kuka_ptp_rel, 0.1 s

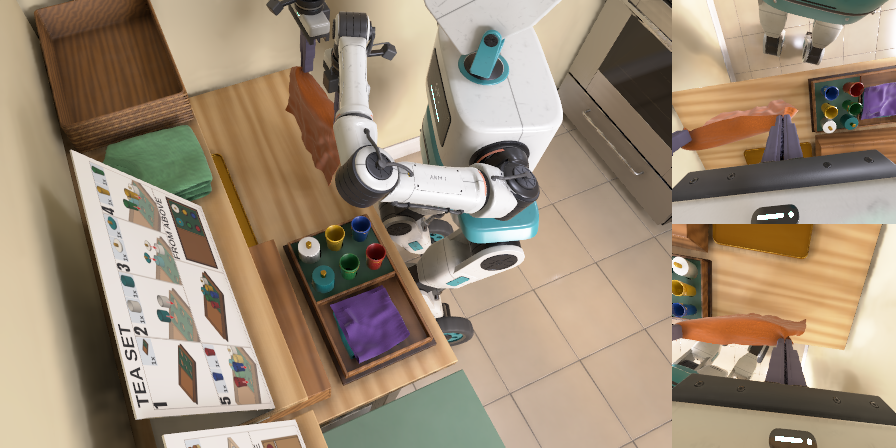R joints 124 47 -101 107 115 -94 39, 418 -201 288, 5 2 -100, 34 -94 0, 2. L joints 112 10 -82 100 -69 98 112, 350 -17 288, 5 1 -100, -34 94 -1, 2. Torso joints 293. Base. Camera 437 776 1230, -6 -49 -87, -100 7 3

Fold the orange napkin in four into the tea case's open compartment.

R: GRIP(0.0)
L: GRIP(1.0)
